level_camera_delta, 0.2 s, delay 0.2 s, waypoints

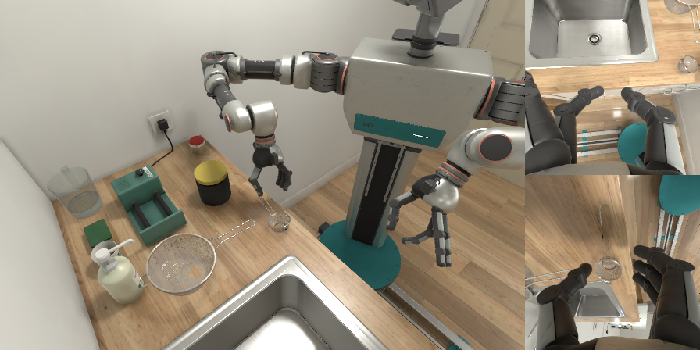R -7 670 654, 7 96 -27, 88 7 47, 59, tips 0 -39 145, 23 37 147, 0 38 147, -23 38 147. L 286 570 402, -58 74 -33, -50 0 87, 24, tips 0 22 145, 23 -102 129, 0 -20 147, -23 -103 129. Base. Camera 769, -3 68 73, 100 5 0

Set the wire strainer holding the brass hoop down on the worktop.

R522440514485500520501t500499500i500500500m500500500r500500500 L500500500499501501499t500500500i500500500m500500500 B500501500
